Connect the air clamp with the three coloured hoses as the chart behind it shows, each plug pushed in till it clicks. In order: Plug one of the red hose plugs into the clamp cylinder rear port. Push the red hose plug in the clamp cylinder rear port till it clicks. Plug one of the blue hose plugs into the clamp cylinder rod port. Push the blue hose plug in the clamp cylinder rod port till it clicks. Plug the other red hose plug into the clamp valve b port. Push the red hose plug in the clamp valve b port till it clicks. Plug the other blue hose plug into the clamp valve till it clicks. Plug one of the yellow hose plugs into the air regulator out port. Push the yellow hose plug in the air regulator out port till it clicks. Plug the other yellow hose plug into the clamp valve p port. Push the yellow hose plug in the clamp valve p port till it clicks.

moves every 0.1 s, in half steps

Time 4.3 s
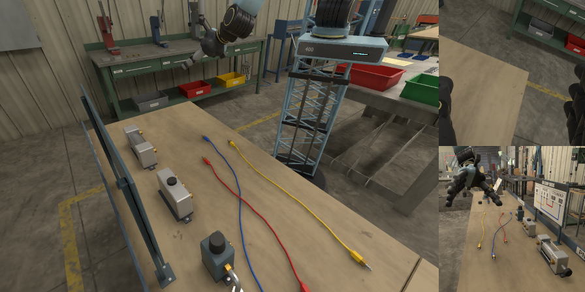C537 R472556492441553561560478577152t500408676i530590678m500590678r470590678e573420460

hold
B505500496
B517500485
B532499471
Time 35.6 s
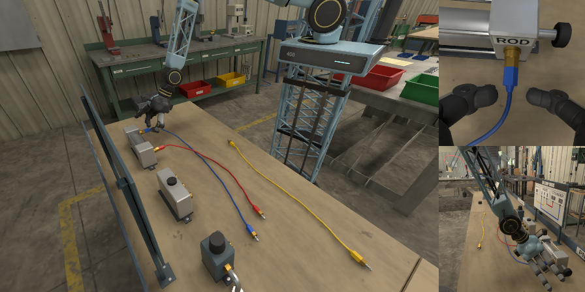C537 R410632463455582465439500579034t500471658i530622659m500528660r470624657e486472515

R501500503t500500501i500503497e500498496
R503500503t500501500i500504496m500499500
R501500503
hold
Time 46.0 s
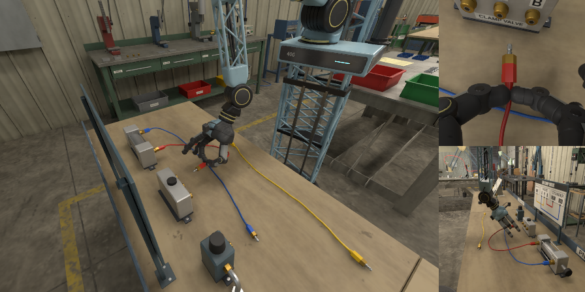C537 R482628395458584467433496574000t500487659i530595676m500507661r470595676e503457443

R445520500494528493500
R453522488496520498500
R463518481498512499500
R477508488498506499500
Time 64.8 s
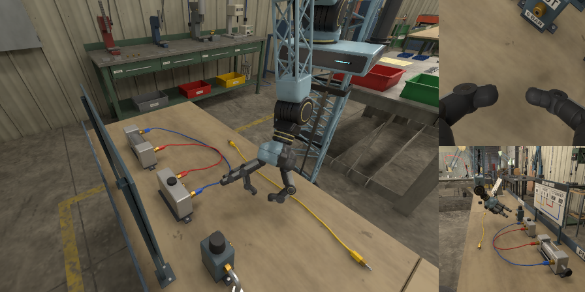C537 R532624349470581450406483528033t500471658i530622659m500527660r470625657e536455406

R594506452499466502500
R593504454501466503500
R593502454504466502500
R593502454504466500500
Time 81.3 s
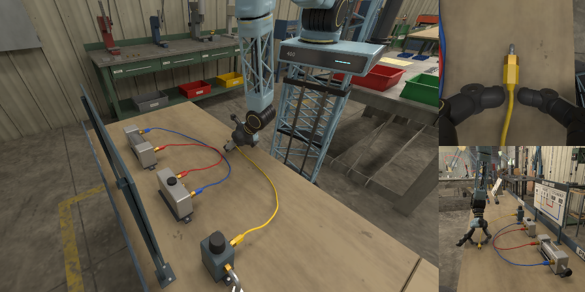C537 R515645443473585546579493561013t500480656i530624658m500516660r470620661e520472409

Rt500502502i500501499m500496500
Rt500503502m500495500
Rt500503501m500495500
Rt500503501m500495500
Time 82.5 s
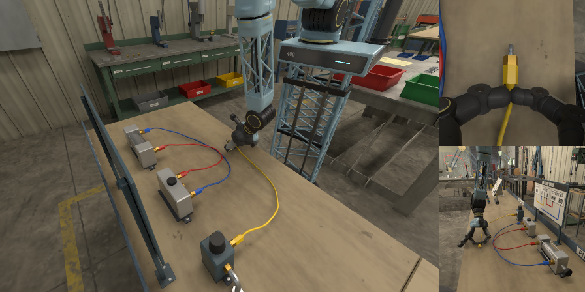C537 R515645443473585546579493561000t500487656i530614666m500506660r470613667e521471410

R500478500t500521486i500495504m500466470r500496503
R500472500t500518488i500495503m500469475r500494504
R502472501t500516491i500496503m500473480r500492505
R500482500t500513493m500477484r500495503
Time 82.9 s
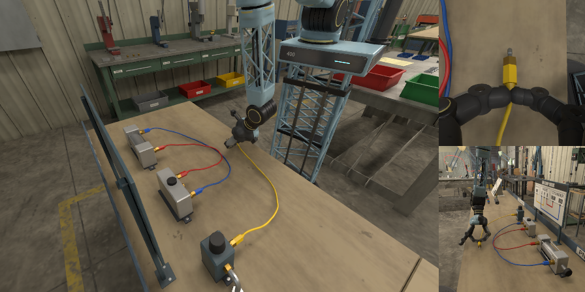C537 R515640443473585546579493561000t500487656i530605672m500506660r470606672e522466412

Rt500511494i500497502m500479486r500499501
Ri500499500r500500499
Rt500512493i500502499r500502499
Ri500502498r500503498
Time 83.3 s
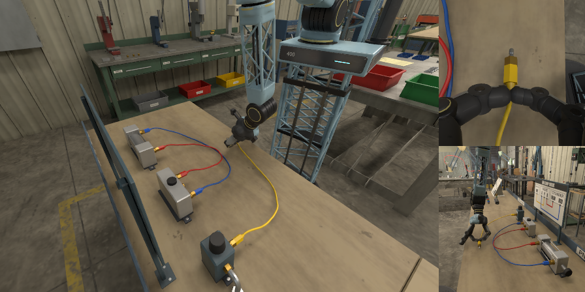C537 R515639443473585546579493561000t500487657i530603673m500506661r470602674e522465412

Ri500500499
Ri500500499
Ri500496502
Ri500494503
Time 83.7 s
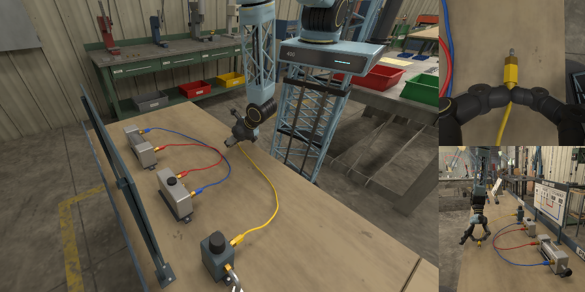C537 R515639443473585546579493561000t500487657i530603673m500506661r470604673e522465412

Ri500494503
Ri500496502
Ri500496501r500504497
hold
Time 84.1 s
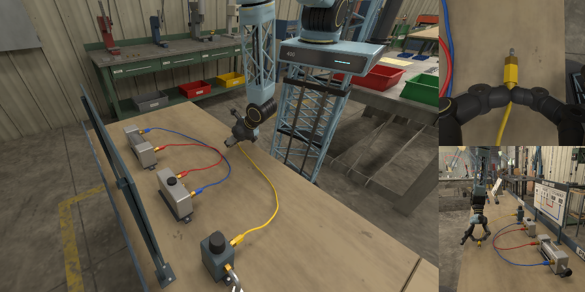C537 R515639443473585546579493561000t500487657i530596676m500506661r470604673e522465412

hold
hold
hold
hold
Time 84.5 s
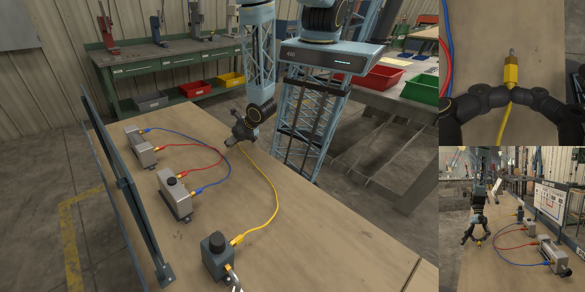C537 R515639443473585546579493561000t500487657i530594676m500506661r470602674e522465412

hold
hold
R499474497494492499500
R496448494488484497500
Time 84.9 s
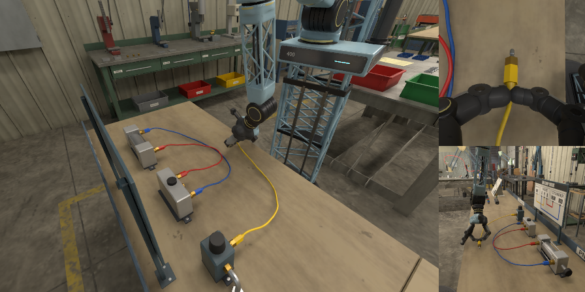C537 R514637442472585544578493563000t500487657i530594676m500506661r470602674e523463413

R492442488484476497500
R488452482478474499500t500513492m500477483
R489462475478472499500t500512493m500478485
R489468475478470499500t500514491m500475481
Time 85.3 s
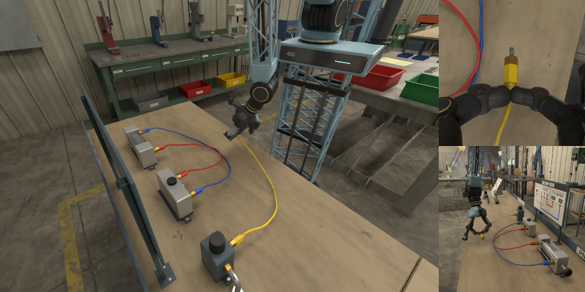C537 R512627438466591525564502577000t500487657i530594676m500506661r470602674e525448421

R485474474478470501500t500517489m500471477
R483478470479470504500t500519487m500468473
R482480466480468504500t500521485m500465469
R483482464482468505500t500523483m500463465
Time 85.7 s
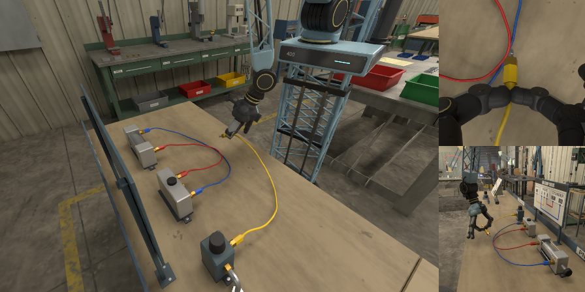C537 R509621431461592503545516588000t500488657i530594676m500506661r470602674e519443434

R480484461483468508500t500524482m500461463
R478488457487466509500t500525481
R477492453491464511500t500526480
R476494450493464510500
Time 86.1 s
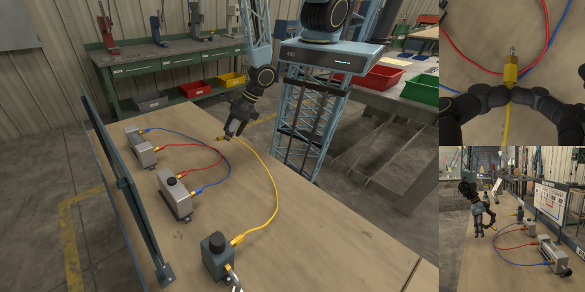C537 R504618421457589485520526594000t500487658i530594676m500507661r470602674e515443440

R475498449497466512500
R473502448499466513500
R474506445502466514500
R475510447503468517500
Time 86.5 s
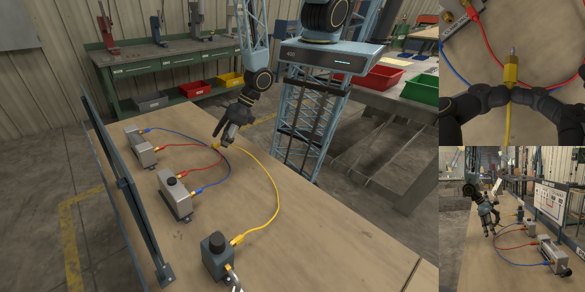C537 R499618409454585473493527596000t500487658i530594676m500507661r470602674e514445438

R477512448505468518500e512526453
R476516450507470519500e517528446
R476520450508470521500e513534447
R476524452510472522500
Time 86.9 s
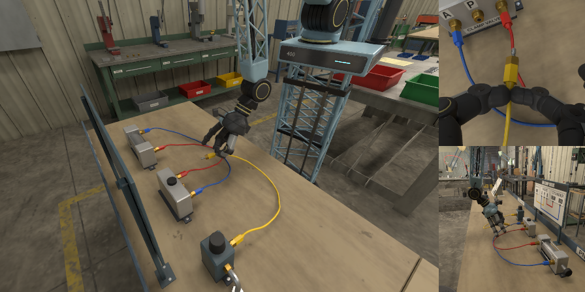C537 R493622398450580466468519593000t500487658i530594676m500507661r470602674e517452428

R474528451510472522500
R470532449507474523500
R464534449505476522500
R458534453506480520500
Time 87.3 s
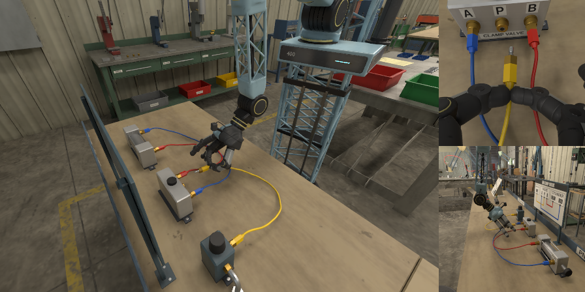C537 R487629387445573460448506585000t500487658i530594676m500507661r470602674e519462417

R459528460504486515500
R466520469502492510500
R481510485500496504500
R493504497499498502500t500525481i500500501m500461465r500505497
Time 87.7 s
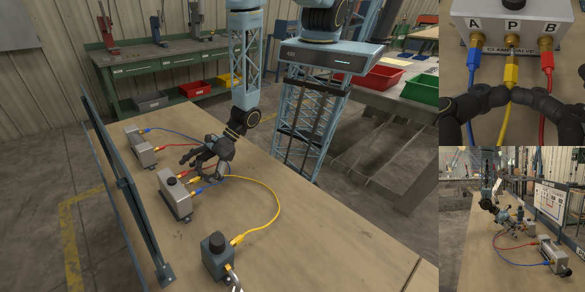C537 R479633380442570458441500581000t500487658i530594676m500507661r470602674e519469413

Rt500523483i500499501m500464469
R502500501t500520486i500494503m500468474r500502499
Rt500518488i500493503m500472479r500499501
Rt500515490i500495502m500476483r500499501
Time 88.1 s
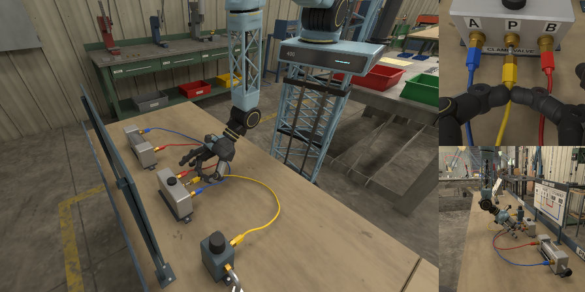C537 R480633380442569457441500580000t500486659i530590678m500507662r470604673e518469413

Rt500514491i500500499m500477484r500501499
R502498501i500503498r500503498
Rt500515490i500505498
R502500501r500499500
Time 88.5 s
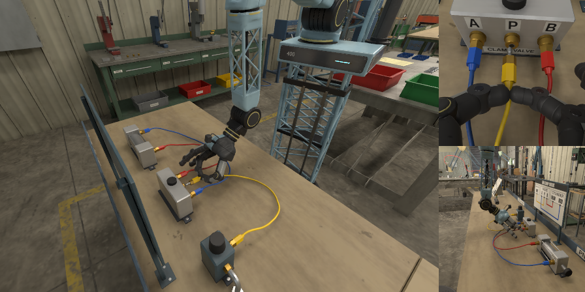C537 R480633380442569457441500581000t500486659i530591677m500507662r470606672e518469413

Ri500503499r500499500
Rr500499501
Rr500496502
R498498499501500498500r500497501
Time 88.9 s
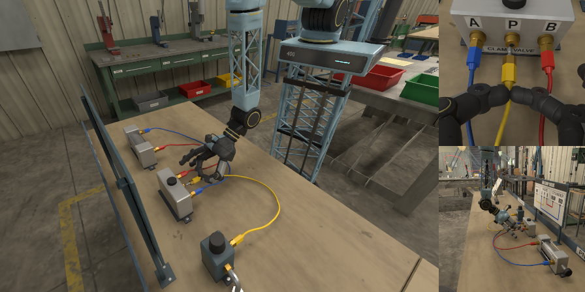C537 R480633380442569457441500581000t500486659i530594677m500507662r470604673e518469413

R494496499502500495500r500501499
R493496501504500495500r500498501
Rr500496502
Rr500496502
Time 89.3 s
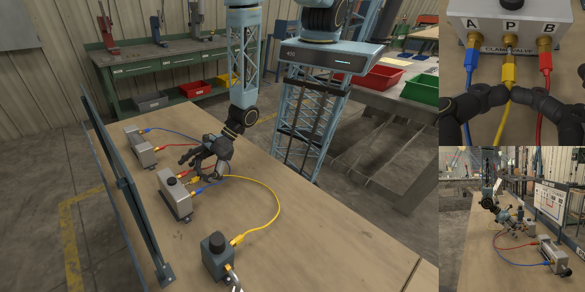C537 R479633380444572459441500581000t500486659i530594677m500507662r470600674e518467414

Rr500498501
Rr500498501
hold
hold
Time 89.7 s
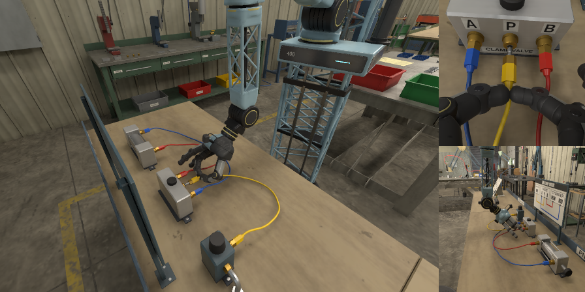C537 R479633380444572459441500581000t500486659i530594677m500507662r470598676e518467414

hold
Rr500499500
hold
Rr500499500
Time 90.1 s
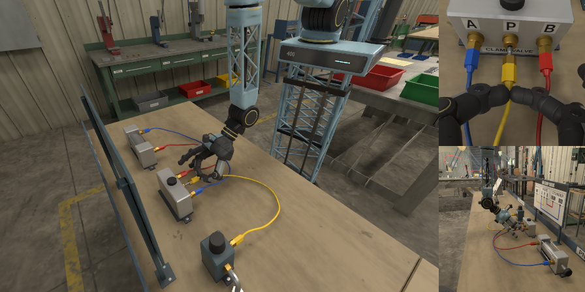C537 R479633380444572459441500581000t500486659i530594677m500507662r470596676e518467414

Rr500498500
R500500500
hold
R499500497500502500500
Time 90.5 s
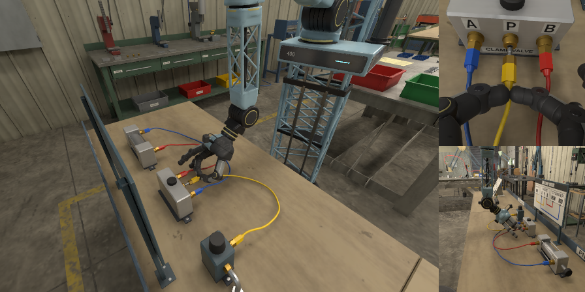C537 R479633380444572459441500581000t500486659i530594677m500507662r470594676e518467414

R497500497
R497500497
R495500498501500498500
R493500497
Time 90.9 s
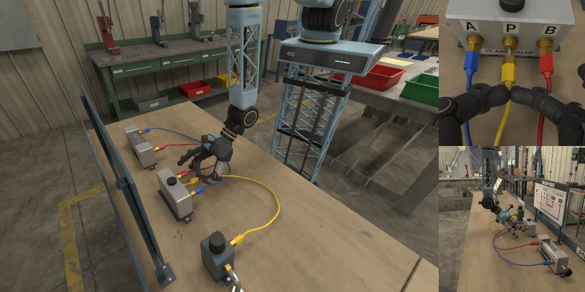C537 R478633380444572460441500581000t500486659i530594677m500507662r470594676e519467414

R493500497
Re504502495
Rm500476483
Rt500518488i500501500m500472479
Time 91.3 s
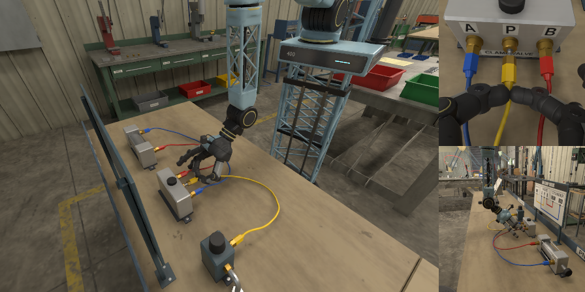C537 R477633379444572460441500581000t500486659i530595676m500507662r470594676e519467413

Rt500521485m500469474
R496500498t500524482m500464468r500501500
R494498495t500526480m500461464
R487498490t500527478m500460461
R482500486
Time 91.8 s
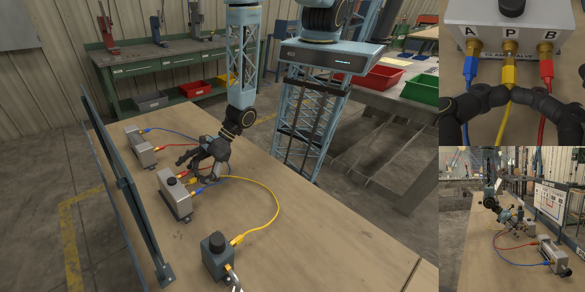C537 R476633378444573460441500581000t500487659i530595676m500507661r470595676e519467413

R479500484
R477500483
R475496482
R473496481m500460463
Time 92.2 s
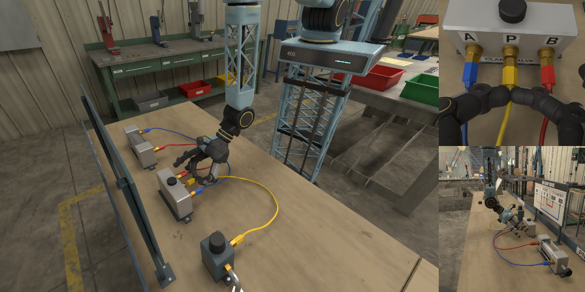C537 R475633377445573460441500581000t500487658i530595676m500507661r470595676e519467413

R471498481
hold
R478496486t500526480
hold
hold
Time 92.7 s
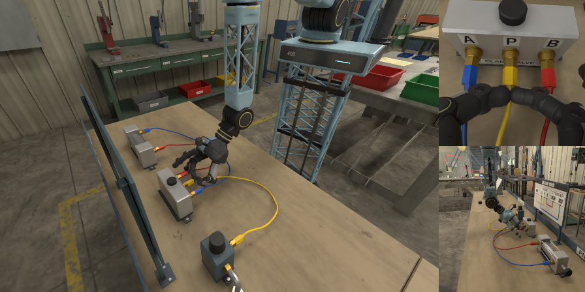C537 R474633376445573460441500581000t500487658i530595676m500507661r470595676e519467414

R490498493t500525481i500501499m500461465
R501500498t500514489i500510495m500476480r500510495
R503500499t500496498i500517491m500502495r500520489
Rt500485501i500522487m500519499r500521487
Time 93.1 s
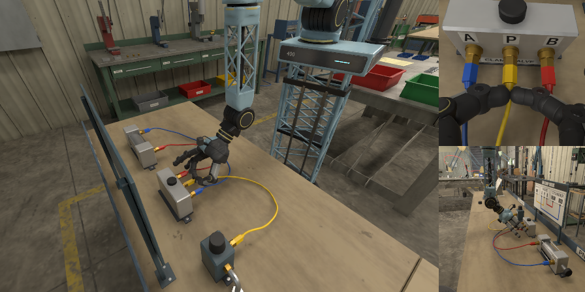C537 R475633377444572460441500581000t500485658i530604672m500508660r470605671e519467413

Rt500484501i500516489m500521500r500518487
R501500498t500484501i500512491m500518501r500512490
Rt500488500i500508493m500510501
Rt500489500m500508501
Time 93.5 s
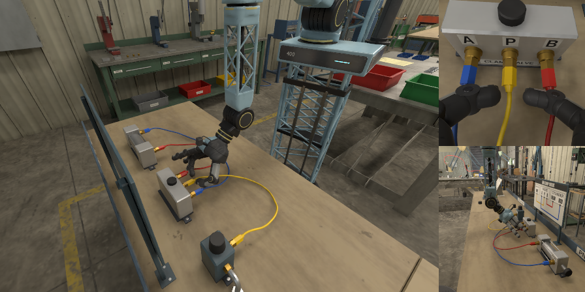C537 R474633377444572460441500581027t500474656i530622659m500524658r470623658e519467413

Rt500490501m500507502
Rt500490502m500506502
R510498498t500490503m500505502
R523480508t500491504m500504502
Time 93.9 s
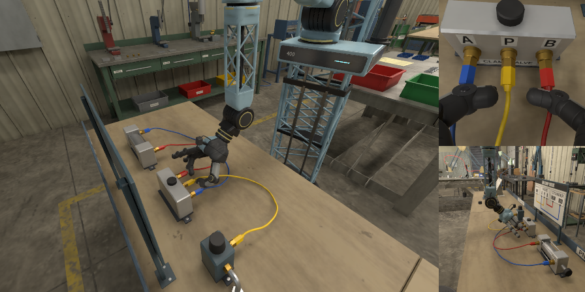C537 R474633377444572460442500581035t500471655i530625657m500529660r470624657e519467414

R541456521499500497500
R552436536500500496500t500498502m500498500e525430522
R556426547501498492500t500505500m500496499e532414532
R558424546505498489500t500507499m500496499e533406543
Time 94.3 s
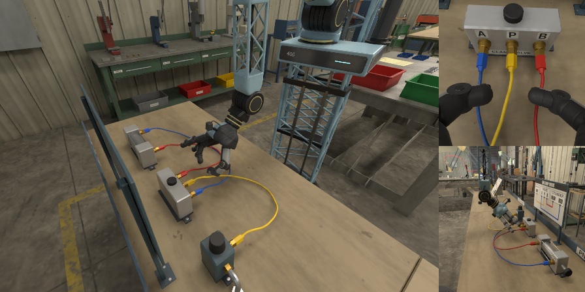C537 R485620384447574459441502581041t500466659i530625657m500529661r470624657e524453418

R558424546505498489500e534406550
R555428542503498488500e536412551
R551436538503498488500m500499500e534422550
R541448531502500490500
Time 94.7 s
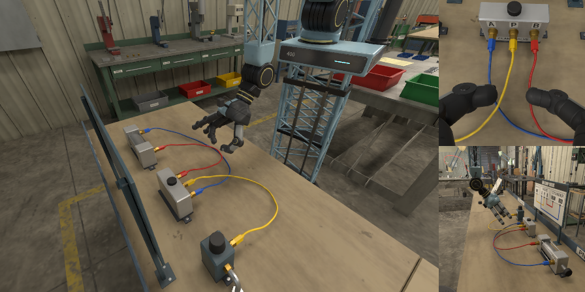C537 R496605393453579461440504580034t500471658i530625657m500527660r470624657e531435428

R531462525501500492500
R516480514502498495500
hold
R500500500
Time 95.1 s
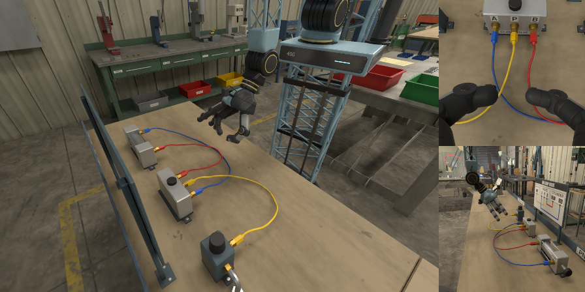C537 R500600396456581461440505580033t500471658i530625657m500527660r470624657e534428433

hold
hold
hold
hold
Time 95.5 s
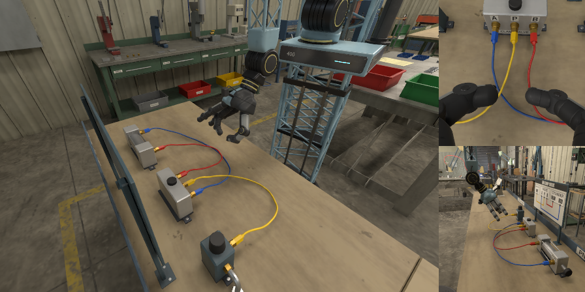C537 R500600396456581462440505580033t500471658i530625657m500527660r470624657e534428434

hold
hold
hold
hold
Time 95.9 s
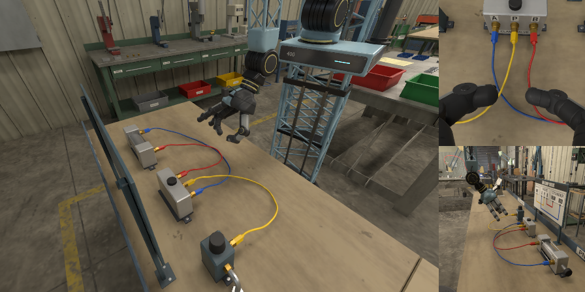C537 R500600396456581462440505580033t500471658i530625657m500527660r470624657e534428434

hold
hold
hold
hold
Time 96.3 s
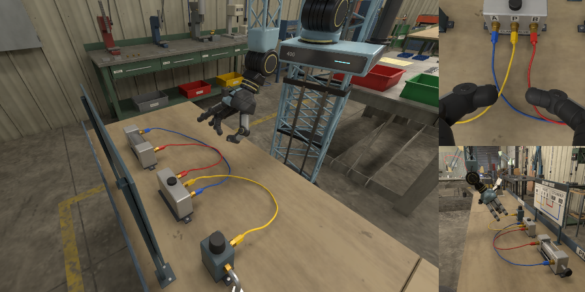C537 R500600396456581462440505580033t500471658i530625657m500527660r470624657e534428434

done
